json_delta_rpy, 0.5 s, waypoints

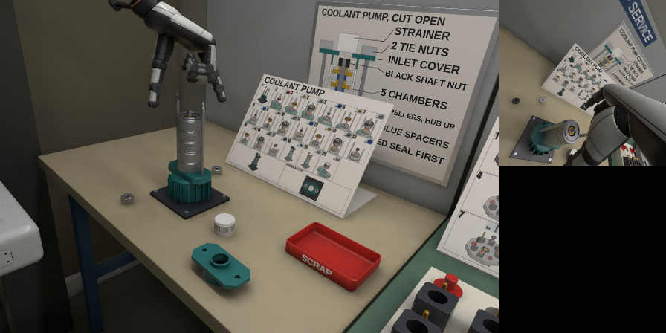R 532 -79 259, -6 -20 -98, 96 -27 0, 98, tips 21 -15 175, 21 146 176, 9 62 105, -14 57 94, -31 55 84. Base. Camera 46 -711 457, 68 61 -41, 69 -72 7

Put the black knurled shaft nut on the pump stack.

{"arm": {"position": {"x": 23.1, "y": 6.1, "z": 20.9}, "rotation": {"roll": 1.0, "pitch": 0.8, "yaw": 12.7}, "grip": 0.43, "thumb": {"thumb_x": 0.2, "thumb_y": 26.6, "thumb_z": 1.4}, "index": {"index_x": 0.1, "index_y": -31.2, "index_z": 1.2}, "middle": {"middle_x": 0.0, "middle_y": -0.1, "middle_z": -0.4}, "ring": {"ring_x": -0.1, "ring_y": -1.0, "ring_z": -0.9}, "little": {"little_x": 0.6, "little_y": -0.6, "little_z": -0.8}}, "base": {"forward": 0.0, "left": 0.1, "turn_left": 0.0}}
